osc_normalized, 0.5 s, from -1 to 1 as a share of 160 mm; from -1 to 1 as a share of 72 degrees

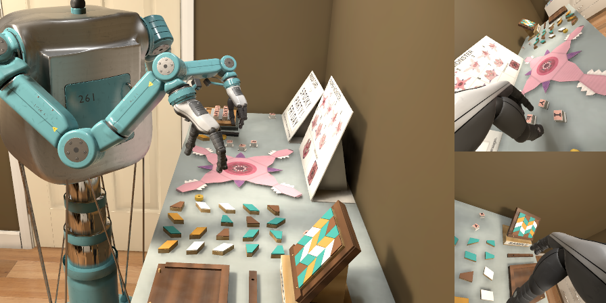R 478 51 257, 0 0 -100, 100 0 0, 96, tips 15 -12 123, 21 106 124, 4 106 125. L 22 645 86, 0 1 -100, -98 20 0, 20, tips 15 -22 124, 15 -71 126, 6 -43 74. Base. Camera 1291 -715 733, -64 67 -38, 71 70 3

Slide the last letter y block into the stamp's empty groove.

[0.000, 0.000, 0.000, 0.000, 0.000, 0.000, -1.00, 0.000, 0.000, 0.000, 0.000, 0.000, 0.000, 0.000, 0.000, 0.000, 0.284, -0.104, -0.170, -0.002, -0.002, -0.614, 0.58, 0.000, 0.000, 0.000, 0.000, 0.000, 0.000, 0.000, 0.000, 0.000, 0.000, 0.000, 0.000]
